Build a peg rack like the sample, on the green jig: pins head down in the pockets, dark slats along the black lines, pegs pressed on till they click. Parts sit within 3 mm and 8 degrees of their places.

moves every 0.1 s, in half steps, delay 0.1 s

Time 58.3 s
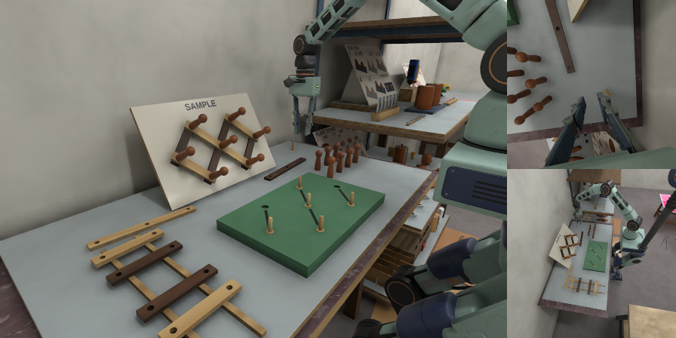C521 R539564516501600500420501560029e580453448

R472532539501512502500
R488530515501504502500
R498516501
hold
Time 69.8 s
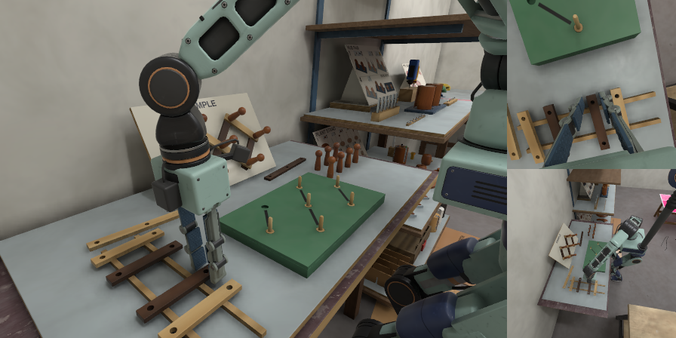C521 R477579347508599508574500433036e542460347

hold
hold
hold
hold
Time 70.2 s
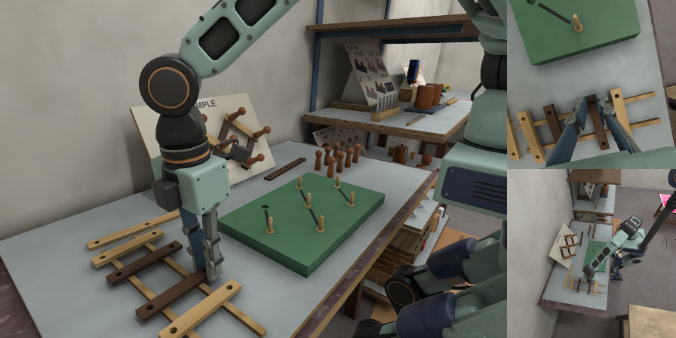C521 R477579347508599508574500433021e542460347

R505490508
R513470525
R524460549501502502500
R538466575501504502500
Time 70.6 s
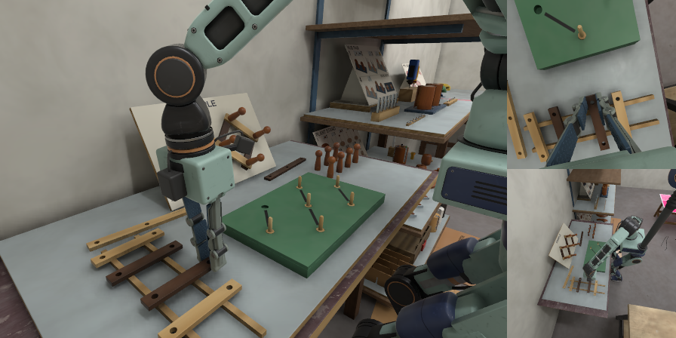C521 R479575350507599508574500433021e544457348

R546476592501506502500
R547482598503506501500
R549486597503504501500
R550488599503504501500
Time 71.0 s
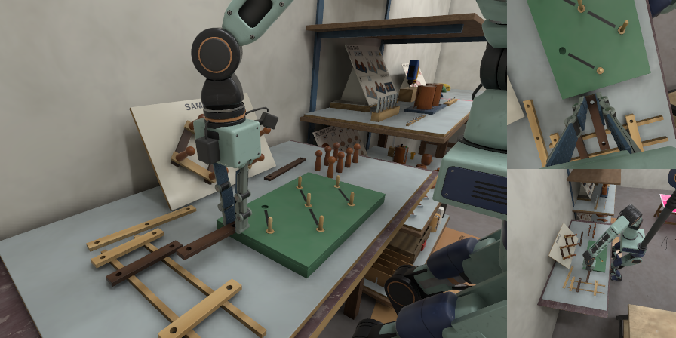C521 R489571370506599509572502430021e549445356

R549486597503506501500
R548486600503506501500
R549488597503506501500
R549488597503506501500
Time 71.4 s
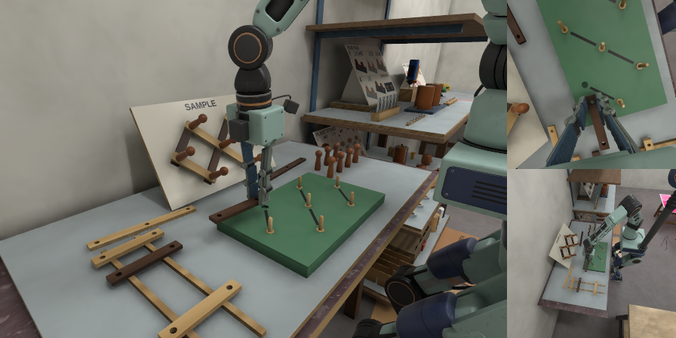C521 R499568391505599510569504428021e554438365

R550488599503504501500
R550488599503504501500
R550488599503506501500
R548488595503506501500
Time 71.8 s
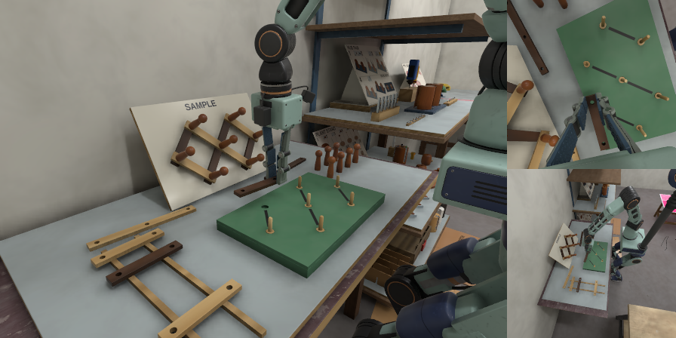C521 R510566412504599511566505425021e559432374

R549488597503504501500
R550488599503504501500
R549488597503506501500
R548488595503506501500
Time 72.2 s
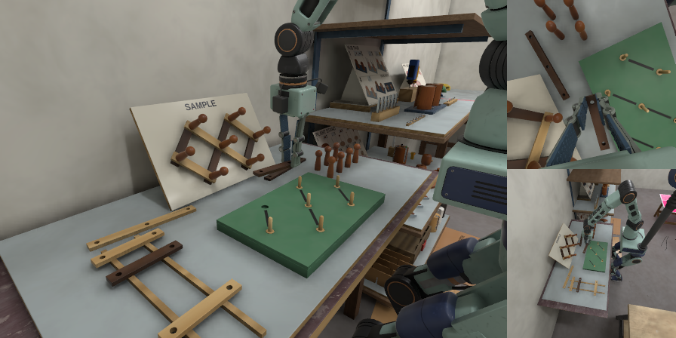C521 R521563433504599512564507423021e563430384

R549488597504504500500
R550488599503504501500
R546488599504506502500
R542490601
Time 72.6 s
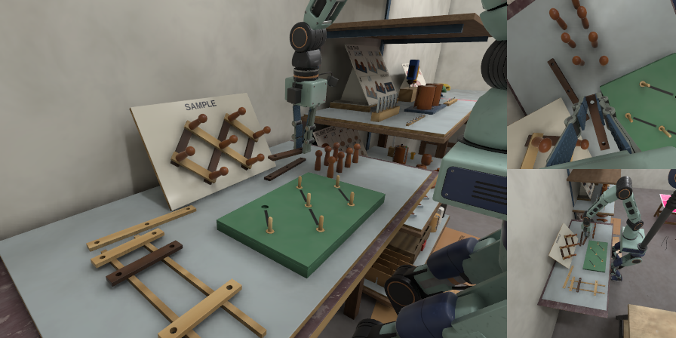C521 R532560454503599514561509421021e565429394

R535492601503504501500
R525494604503506501500
R512494606504506502500
R500498606503504501500
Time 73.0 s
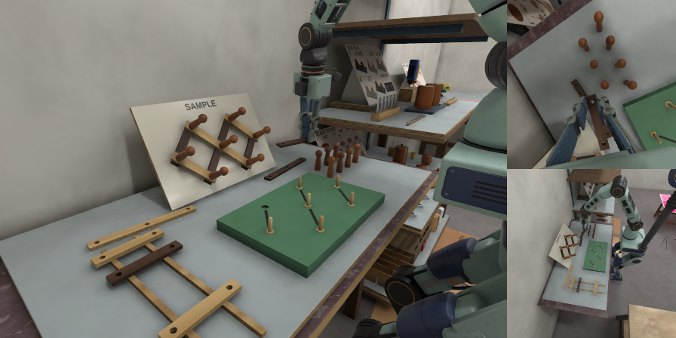C521 R539559476503599515557510419021e566431405

R487500607504504500500
R474504606504504502500
R459508597505504504500
R444514587504504502500
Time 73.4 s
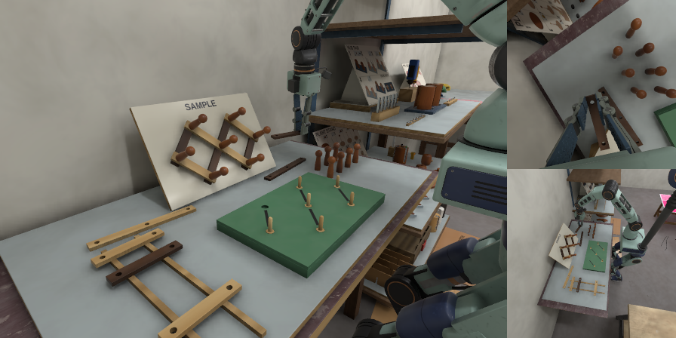C521 R535559499503599516554512417021e561440418

R434520568504504502500
R434524541504504502500
R451526519
R470526509504502502500
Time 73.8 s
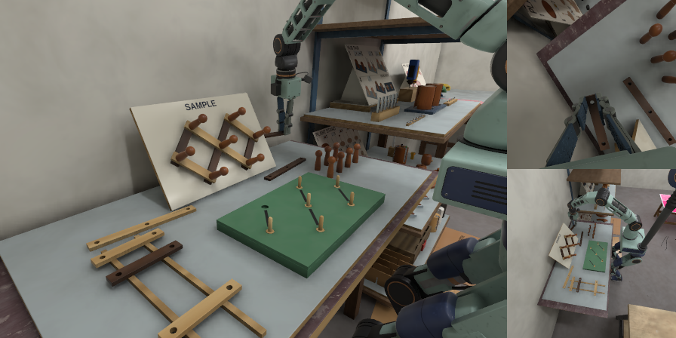C521 R522563512503598517552513415021e554454428

R487518506
R497508502
hold
hold
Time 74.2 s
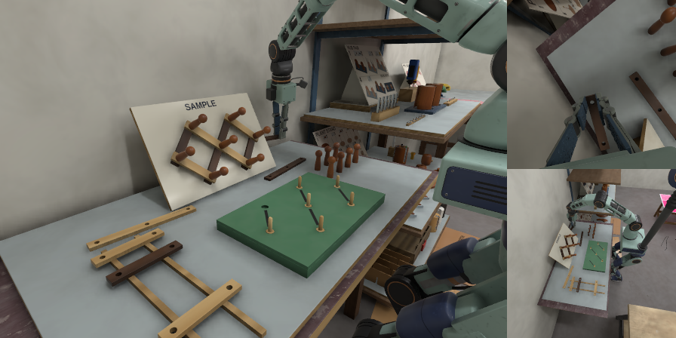C521 R520567513502598519551515415021e551458429

hold
R494498499504498502500
R491496496509494506500
R485492495515492512500
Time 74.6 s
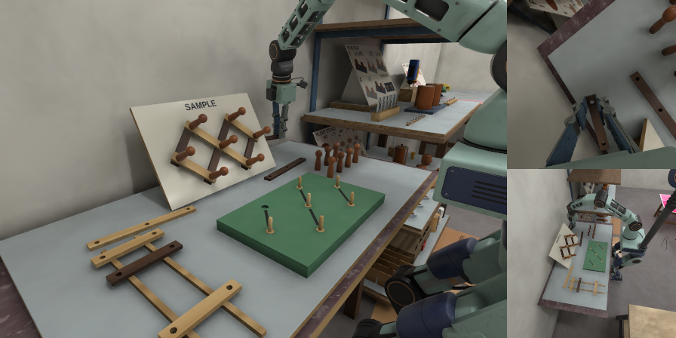C521 R519566513501598521552517416021e552457429

R482492495518490517500
R482492495519488519500
R482492495519488519500
R482492495518490517500
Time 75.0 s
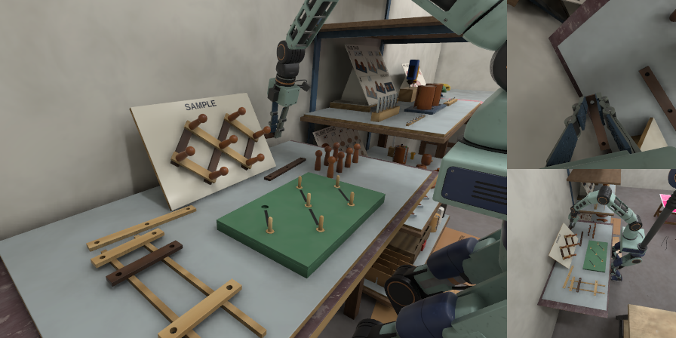C521 R515565511487593533555535424021e555450425

R481492496518490517500
R480494494517490520500
R482496495517490520500
R482496495516490521500
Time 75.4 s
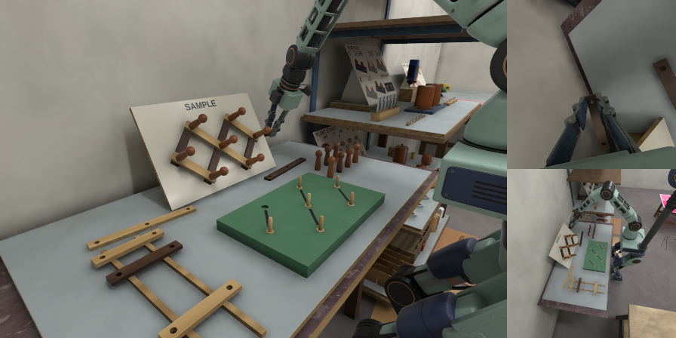C521 R511564510471585544554552434021e562444425

R480494494516490521500
R481494496517490523500
R480494494515488524500
R478494495515488524500
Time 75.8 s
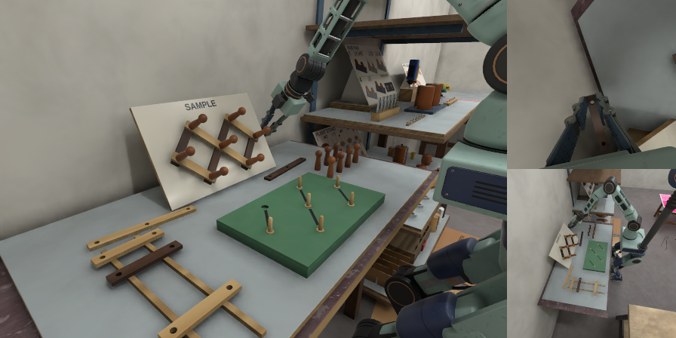C521 R507563509456574551550568446021e575442435

R478494495515490524500
R477498493513490525500
R478498495513490525500
R478498495513490525500e546548554
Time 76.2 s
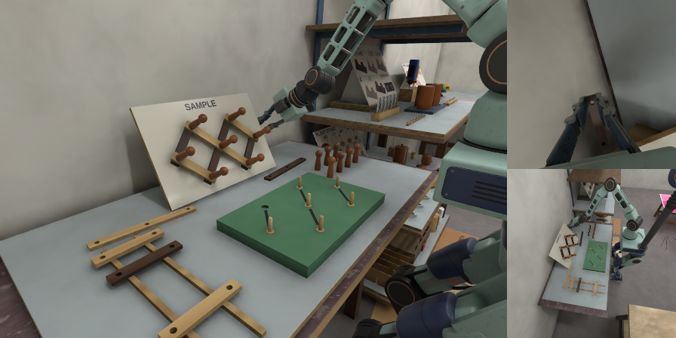C521 R502561508440559555541581457021e587448447

R478496495513490525500
R478498495511490526500
R476502492509488525500
R478514488503482520500
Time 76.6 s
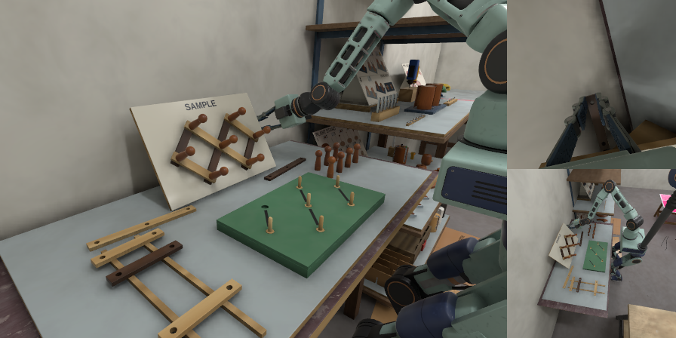C521 R497561506427542554528590468021e595458457

R481526481499476513500
R483532477495474510500
R482534476494472509500
R481534474493472507500
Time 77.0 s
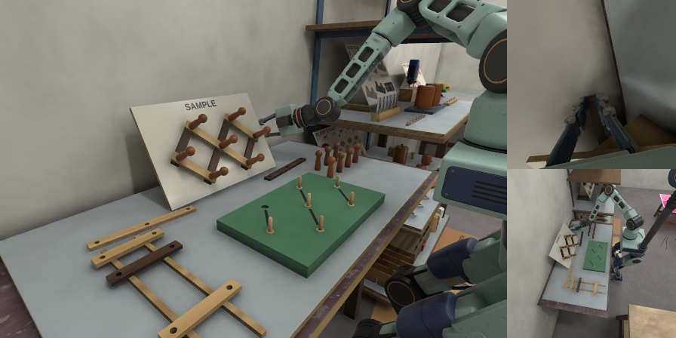C521 R492566502416535541524593471021e603471465

R480534472490472506500
R481536469490472506500
R482534471494474506500
R487520482503478505500
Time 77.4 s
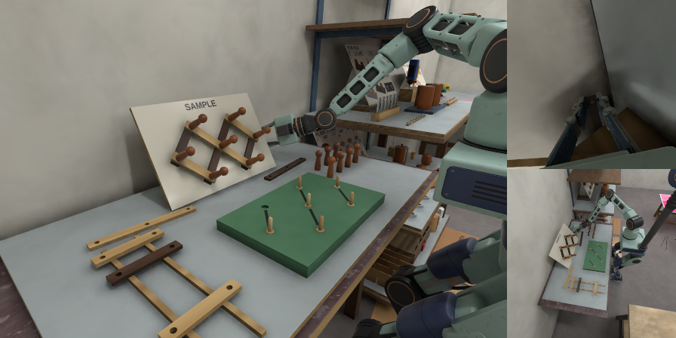C521 R488573496408532521525592470021e612487470

R490506492512480504500
R493496500518482505500
R495492503522484505500
R495490503523486507500
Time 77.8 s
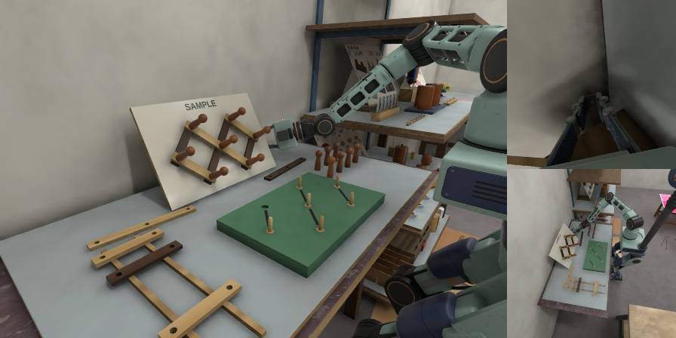C521 R486574495404527510525595483021e614495471

R495488503523486507500
R494488501521484508500
R494488501522484510500
R494490499522484510500
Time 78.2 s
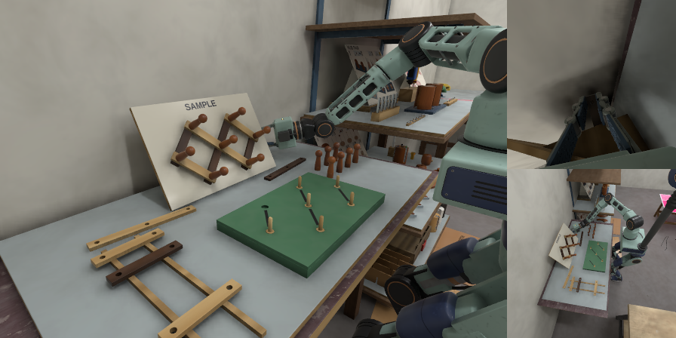C521 R485571496402521503521598502021e612496472

R496490498521486511500
R496490498517488508500
R497494499511490507500
R499498498
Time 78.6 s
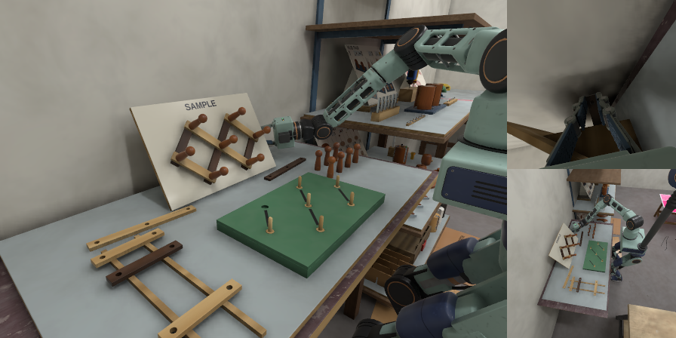C521 R484569495401514495513597518021e609498472

hold
R500498500502500499500
hold
R500500500500500500500
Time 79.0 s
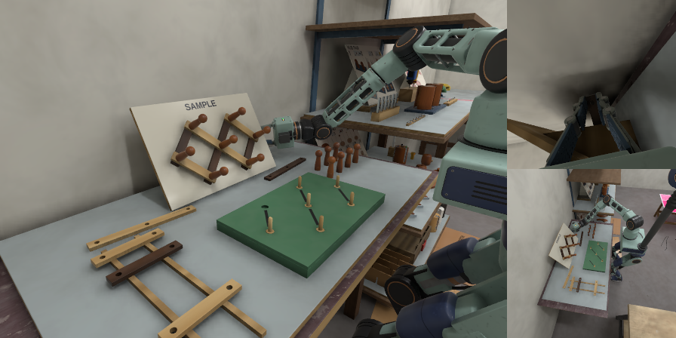C521 R484569495401514494512597520021e608498472

hold
hold
R499496498504496502500
R496494498508494505500
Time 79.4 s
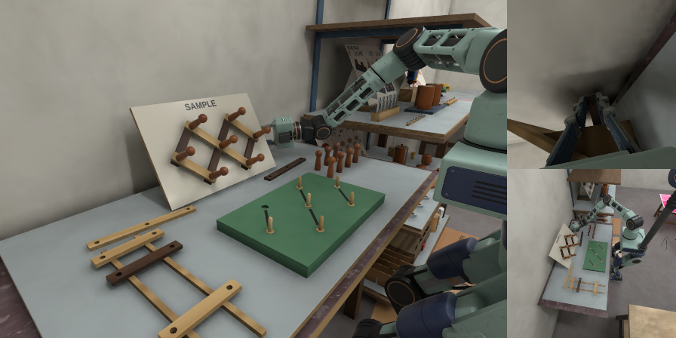C521 R484569495401513494512597520021e608498472

R493490497511490510500
R492486495515486512500
R492486495516486514500
R494486494516486514500
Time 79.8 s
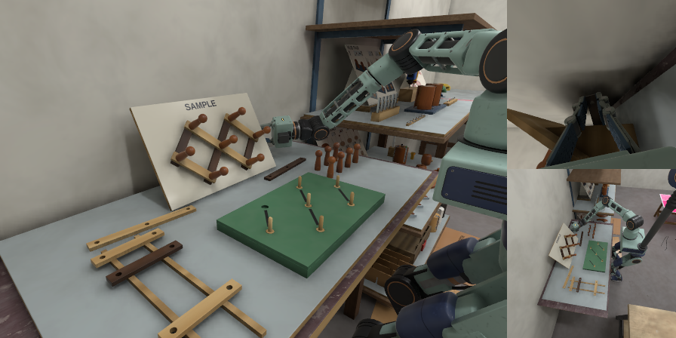C521 R482566495401507486503595530021e606500472

R494486494514484515500
R494488494514484515500
R494490494515482509500
R495492496515482505500
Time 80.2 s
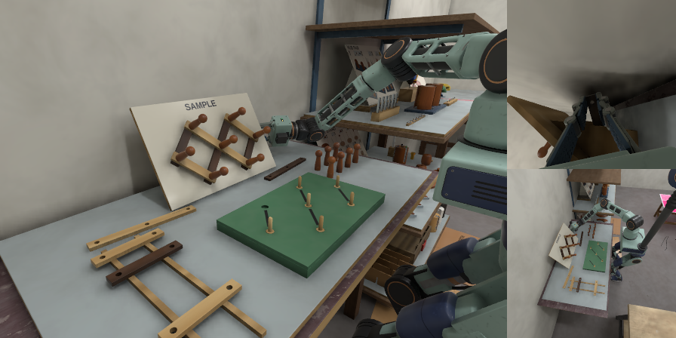C521 R481564493403500475489591539021e601505471

R495492496513480501500
R494494499513478501500
R494494499514478500500
R498496497514480500500
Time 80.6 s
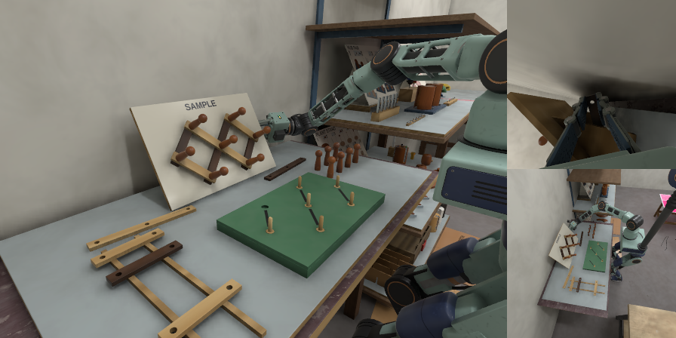C521 R480562493409502460481587546021e593508470

R498494497511484503500
R498498497507488500500
R499500498503494501500
hold
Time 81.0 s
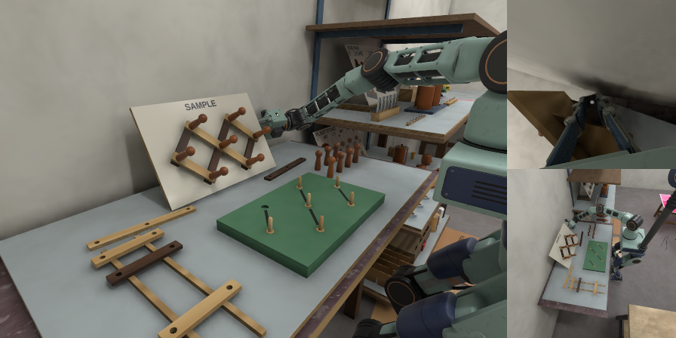C521 R480561492414505450476583550021e586512468

hold
R500500500
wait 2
R501500502502500499500
R503500501503500498500
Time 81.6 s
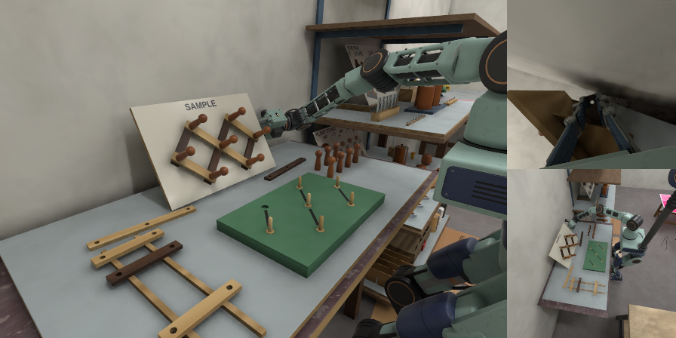C521 R480561492413504450475583550021e585513468

R504500500503500498500
R506498501503500498500
R504500502503500498500e511494503
R503500501503500498500
